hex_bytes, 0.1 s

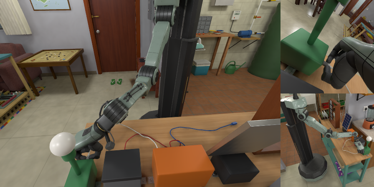R -223 518 303, -6 100 -6, -100 -7 -6, 1, tips 22 41 128, 24 69 131, 8 54 76, -13 51 68. Base. Camera 557, -1 55 84, 100 1 0

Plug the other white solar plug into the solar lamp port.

8147FA801800800800FFF800800800800800800800800800800800800800800800
